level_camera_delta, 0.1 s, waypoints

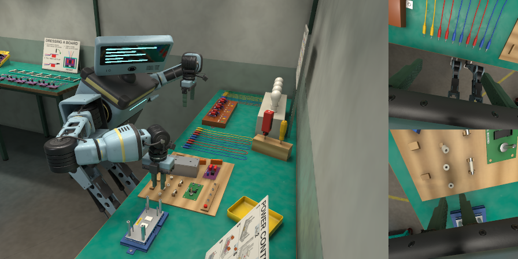R -110 665 886, 0 100 -1, 95 0 -31, 23. L -10 521 1444, 1 100 0, -31 1 -95, 110. Base. Camera 732, 2 43 90, 100 -4 0

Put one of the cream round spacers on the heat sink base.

R503533514501501500500 L500500499500500501500 B500499500
